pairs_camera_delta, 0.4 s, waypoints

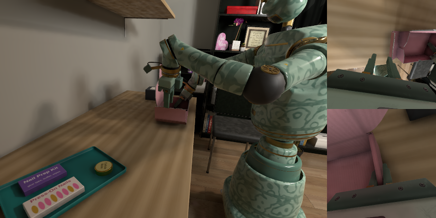R 79 -25 1055, -57 73 38, 21 -32 93, 9. L 19 -27 671, -4 81 59, 39 -53 76, 30. Base. Camera 1109, 5 -94 -34

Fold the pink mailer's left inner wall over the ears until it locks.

R: position x=-3 y=+12 z=+4 rotation rx=+0.4 ry=+0.2 rz=+1.1 grip=-4 | L: position x=-9 y=+72 z=+0 rotation rx=+1.6 ry=-8.7 rz=-4.1 | base forward=+0 left=+0 turn_left=+0.0
